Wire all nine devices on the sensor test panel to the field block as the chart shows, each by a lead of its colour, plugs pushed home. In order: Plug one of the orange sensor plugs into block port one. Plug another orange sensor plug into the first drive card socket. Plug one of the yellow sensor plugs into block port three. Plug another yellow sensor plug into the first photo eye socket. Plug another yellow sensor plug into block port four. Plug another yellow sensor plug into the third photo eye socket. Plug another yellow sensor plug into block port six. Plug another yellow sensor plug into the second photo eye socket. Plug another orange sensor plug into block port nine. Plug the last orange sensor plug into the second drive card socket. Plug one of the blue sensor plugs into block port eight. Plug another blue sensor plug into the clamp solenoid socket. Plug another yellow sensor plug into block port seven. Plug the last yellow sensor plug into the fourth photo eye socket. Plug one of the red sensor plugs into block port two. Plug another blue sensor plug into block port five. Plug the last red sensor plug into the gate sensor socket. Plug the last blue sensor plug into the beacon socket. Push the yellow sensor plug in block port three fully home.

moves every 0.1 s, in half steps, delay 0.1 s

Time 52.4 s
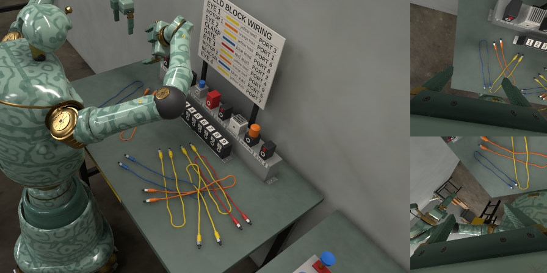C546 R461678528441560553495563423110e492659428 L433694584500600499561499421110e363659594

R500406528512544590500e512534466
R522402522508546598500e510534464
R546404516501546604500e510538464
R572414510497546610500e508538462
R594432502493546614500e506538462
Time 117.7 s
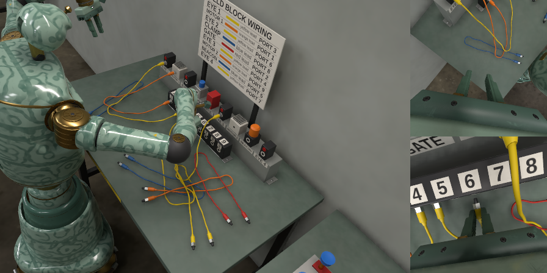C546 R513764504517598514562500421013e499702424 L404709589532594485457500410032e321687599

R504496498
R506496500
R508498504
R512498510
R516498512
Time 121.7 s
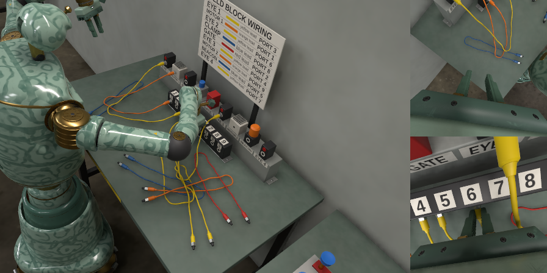C546 R517764507517598513561500421013e499702427 L404709589531594485457500410032e321687599

hold
R502498502500500500519
hold
R500498502
hold
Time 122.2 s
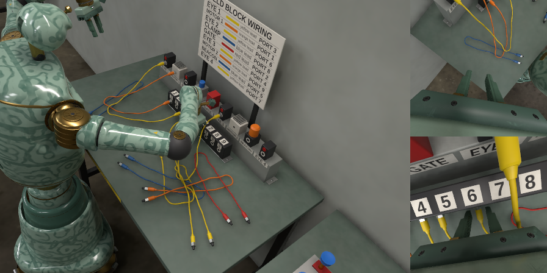C546 R517764507517598513561500421032e499702428 L404709589532594485457500410032e321687599

hold
R492482494
R482456486502498500500
R464432474502488500500
R446420460500472500500
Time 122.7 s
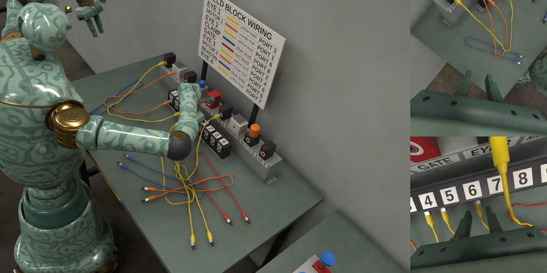C546 R514758505517597515562500422032e499700425 L405709589531594485457500410032e321687599

R434438448500450500500
R428470440500428500500
R428496436500416500500
R428510438500414500500
R428524440500414500500
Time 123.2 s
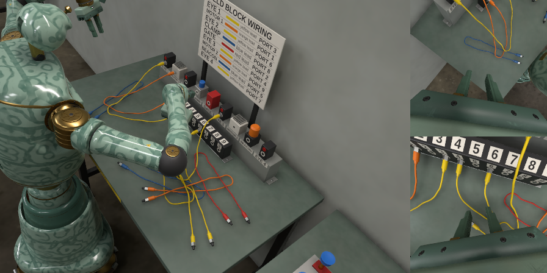C546 R497748490508597523595500468032e496696407 L404709588532594485457500410032e321687599

R428538440500414500500
R444552454500432502500
R468564472500460502500
R486550488500482500500
R494520494500494500500
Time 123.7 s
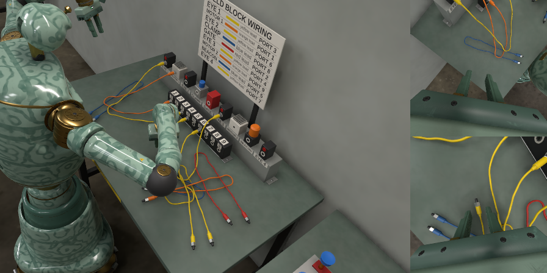C546 R484760479494597524597500525032e490702393 L404709588532594485457500410032e321687599

R498502498
hold
hold
R498516498498502500500
R498532496
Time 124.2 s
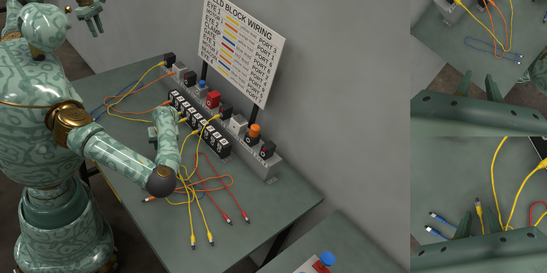C546 R483762479494597524597500526032e490703393 L404709589532594485457500410032e321687599

R498538496498502500500
R500538496
R500532498500502500500
R498524498
R498516498
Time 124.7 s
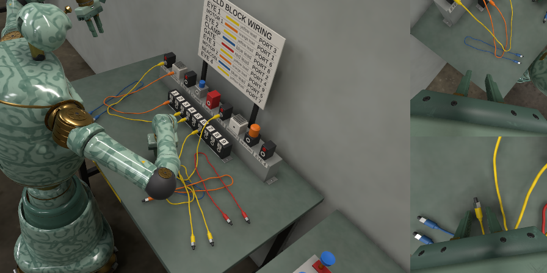C546 R483771478494597523597500524032e490706393 L404709589531594485457500410032e321687599

R500508500
R500504500
hold
hold
R500504500500500500468
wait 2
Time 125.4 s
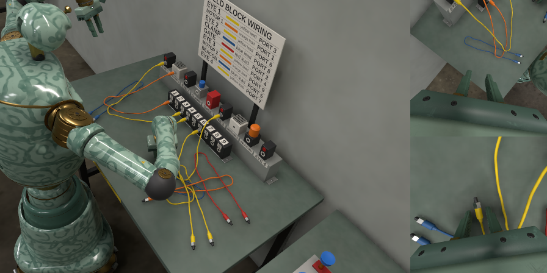C546 R483773478494597523597500524032e490707393 L404709588532594485457500410032e321687599

hold
R500486500
R500452500e504474496
R500414510500504500500
R498390524500512500500
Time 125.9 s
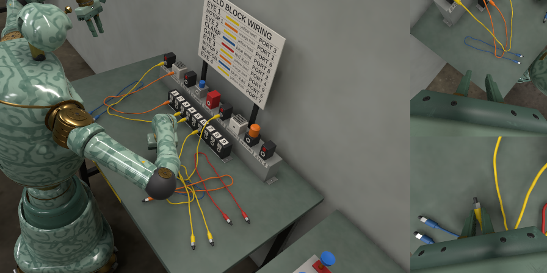C546 R483768478494597523597500524013e490705393 L405709589531594486457500410032e321688599

R496396554500526500500
R494422588500542500500
R493450614498556500500
R493470626500562500500
R491478628500564500500
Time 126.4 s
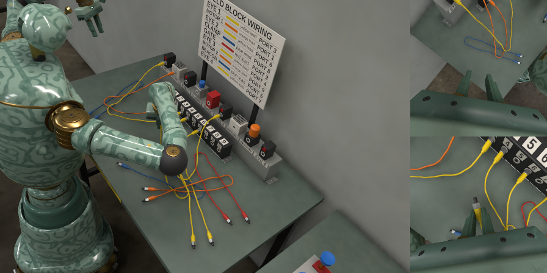C546 R482746495501597522600500494013e498696412 L404709588531594486457500410032e321688599

R491480626502564500500
R493480628502564500500
R497482628502562500500
R509486626502558500500
R527494622502548498500
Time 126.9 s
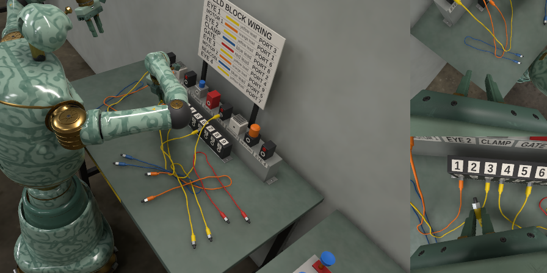C546 R481742530513598517580500440013e496686451 L404709589531594486457500410032e321688599

R545502604502534498500
R556508578502518500500
R548510546
R524506518
hold
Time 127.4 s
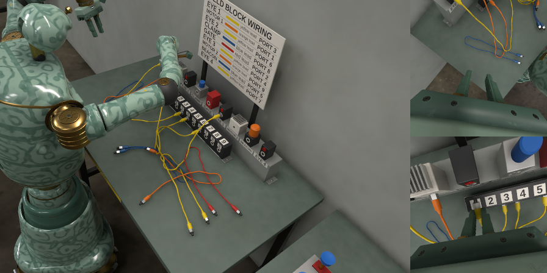C546 R491742554516598512561500421013e485688474 L404709589531594486457500410032e321688599

R500498498502500498500
hold
hold
hold
hold
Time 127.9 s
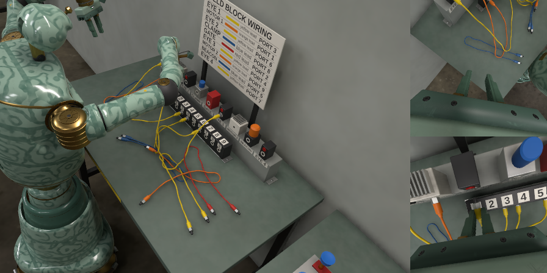C546 R492743554518598513561500421013e485688474 L404709589532594485457500410032e321688599

R500500500
hold
hold
R506498504500500502500
R514496508
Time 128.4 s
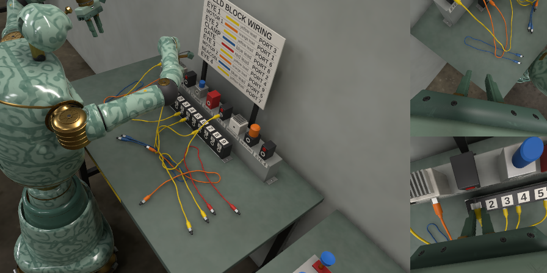C546 R492743554517598513561500421013e485688474 L404709589531594485457500410032e321688599

R516498510
R514498512500498500500
R514498512
R516498514
R514498510500502498500
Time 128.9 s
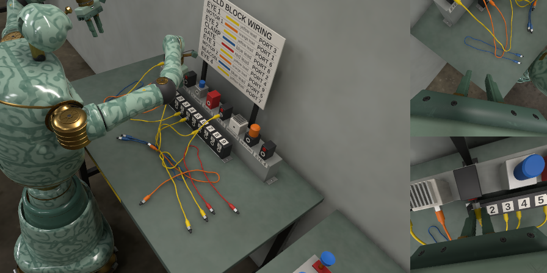C546 R495743557516598513562501421013e483689477 L404709589531594486457500410032e321688599

hold
hold
hold
hold
hold
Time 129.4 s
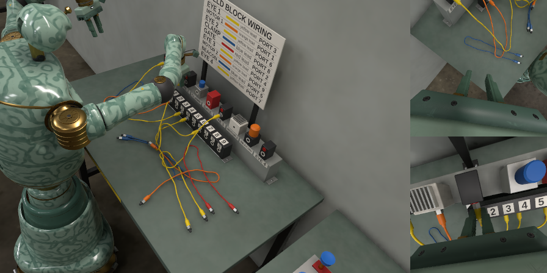C546 R496743558516598512561500421013e482690479 L404709588532594486457500410032e321688599

R514500510
R520500516
hold
hold
R508500506
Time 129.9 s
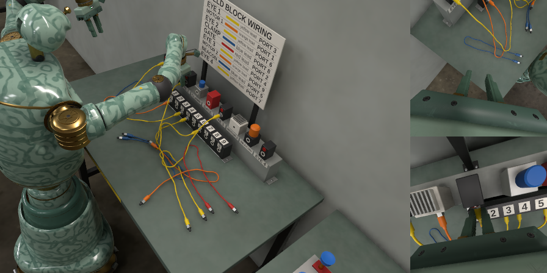C546 R497743559515598512561500421013e480690481 L404709588532594486457501410032e321688599

R504500502
R502500502
hold
hold
hold
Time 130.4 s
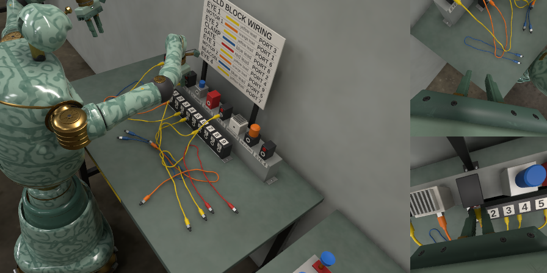C546 R497743559516598512561500421013e481690480 L404709588532594486457500410032e321688599

hold
hold
hold
hold
R502500502
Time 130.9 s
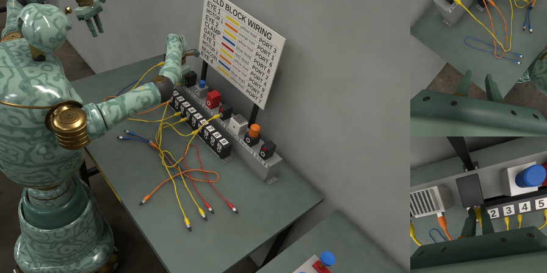C546 R497743559516598512561500421013e481690480 L404709588532594486457500410032e321688599

hold
hold
hold
hold
hold
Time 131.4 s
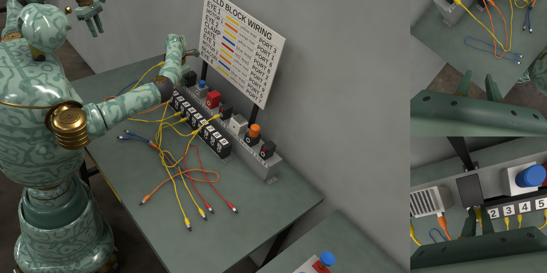C546 R497743559516598512561500421013e481690480 L404709588532594486457500410032e321688599

hold
hold
R502500502500500500519
hold
hold
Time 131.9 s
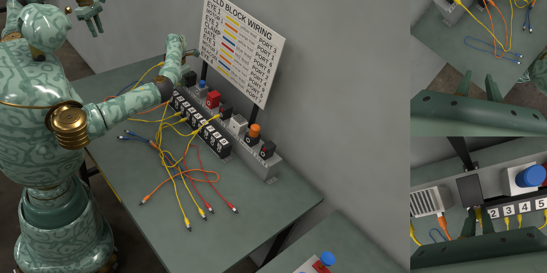C546 R497743559516598512561500421028e481690480 L404709588532594486457500410032e321688599

hold
R494496492
R474484480502498500500
R452474458502492500500
R438472430500476500500
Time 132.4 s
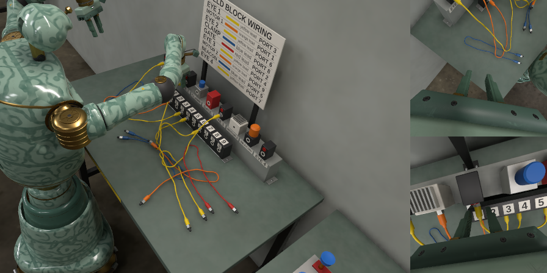C546 R495742558516598513562500421032e483689477 L404709589532594485457500410032e321688599

R436480408500456500500
R453496398500434500500
R469512394500418500500
R479522396498412500500
R481526398498412500500
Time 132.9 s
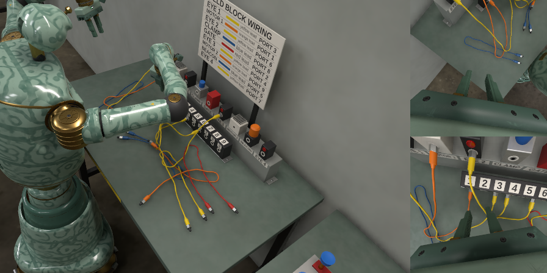C546 R482739534510597521590500457032e496689452 L404709589532594485457500410032e321688599

R483526400500412500500
R483526400500410500500
R485528398500410500500
R485532400500410502500
R485542400498412502500
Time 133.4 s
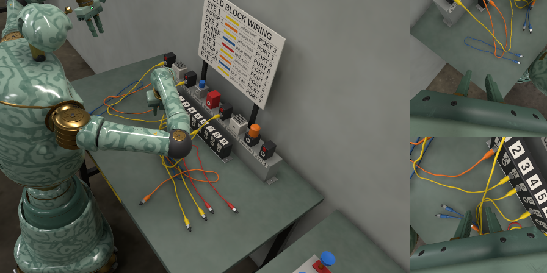C546 R478746508492597523593499537032e499701425 L404709589532594485457500410032e321688599

R484556410498420500500
R488566440500446500500
R494564468500472500500
R498538488
R500510496498498500500
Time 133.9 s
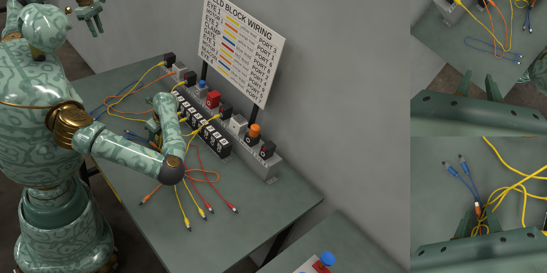C546 R475761489481597515557499582032e495710408 L404709588532594485457500410032e321688599

hold
hold
hold
R494504502500504500489
R490508506500508502500
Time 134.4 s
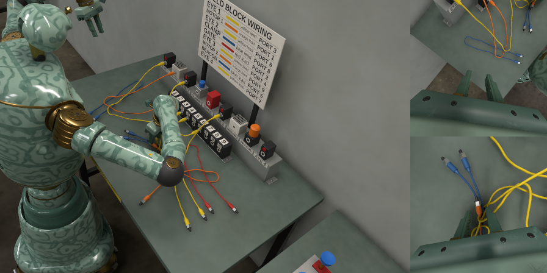C546 R475762489481597514557499582032e495711408 L404709589531594485457500410032e321688599

R488514506500508502500
R490518506500508500500
R492522504500506500500
R494522502500504500500
R496520502
